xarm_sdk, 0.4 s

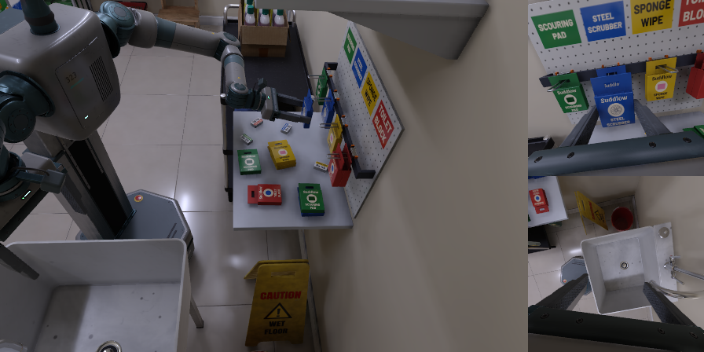R 387 -462 406, 0 0 -100, 0 -100 0, 128. L 733 312 197, 91 33 -26, 34 -94 -1, 78. Base. Camera 803 -638 974, -13 61 -78, 96 28 7
right.set_servo_cartesian([386.9, -462.4, 405.8, -179.9, 0.1, 0.0])
right.set_gripper_position(850)
left.set_servo_cartesian([732.6, 312.4, 197.2, -178.9, -75.0, 19.0])
left.set_gripper_position(518)
base.move(0.0, 0.0, 0.0)

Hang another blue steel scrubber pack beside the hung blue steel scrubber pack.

right.set_servo_cartesian([387.1, -462.4, 405.7, -179.8, 0.1, 0.0])
left.set_servo_cartesian([775.7, 328.1, 197.4, -178.6, -74.9, 18.3])
left.set_gripper_position(500)
